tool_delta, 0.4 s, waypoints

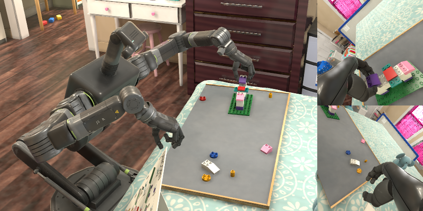R -13 808 1166, 1 100 -2, 98 -1 19, 28, tips 15 25 124, 24 68 126, 6 68 125, -10 40 66, -21 39 60. L 344 871 1760, 4 100 -1, -96 4 28, 26, tips 15 -26 124, 24 -67 126, 6 -67 126, -10 -43 56, -22 -42 51. Base. Camera 1000, -3 49 87, 100 5 0

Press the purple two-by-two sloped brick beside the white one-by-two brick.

R501500499500500500501t500500500r500500499l500500500 L502500491500500500506t500504500i500496500m500497500r500500500l500500500 B500500500
